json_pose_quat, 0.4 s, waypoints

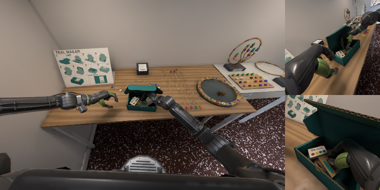R 520 14 849, 10 51 -86, 93 26 25, 0, tips 15 41 124, 24 51 126, 6 51 125, -10 41 61, -21 40 55. L 432 196 929, 8 -47 -88, -78 52 -35, 31, tips 15 -24 124, 23 -70 125, 7 -70 126, -10 -40 67, -22 -39 59. Base. Head 2 50. Camera 100 4 1416, 64 2 -77, 4 -100 0
{"right": {"position": [0.520, 0.014, 0.849], "rotation": [0.112, -0.560, -0.784, -0.242], "gripper": 0.000, "thumb": [0.015, 0.041, 0.124], "index": [0.024, 0.051, 0.126], "middle": [0.006, 0.051, 0.125], "ring": [-0.010, 0.041, 0.061], "little": [-0.021, 0.040, 0.055]}, "left": {"position": [0.432, 0.196, 0.929], "rotation": [0.071, 0.429, -0.869, 0.236], "gripper": 0.031, "thumb": [0.015, -0.024, 0.124], "index": [0.023, -0.070, 0.125], "middle": [0.007, -0.070, 0.126], "ring": [-0.010, -0.040, 0.067], "little": [-0.022, -0.039, 0.059]}, "base": [0.000, 0.000, 0.000], "head": [0.036, 0.874]}

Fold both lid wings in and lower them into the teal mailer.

{"right": {"position": [0.521, 0.018, 0.851], "rotation": [0.063, -0.655, -0.729, -0.186], "gripper": 0.061, "thumb": [0.015, 0.008, 0.124], "index": [0.024, 0.086, 0.125], "middle": [0.006, 0.085, 0.126], "ring": [-0.010, 0.040, 0.065], "little": [-0.022, 0.040, 0.059]}, "left": {"little": [-0.021, -0.039, 0.058]}}
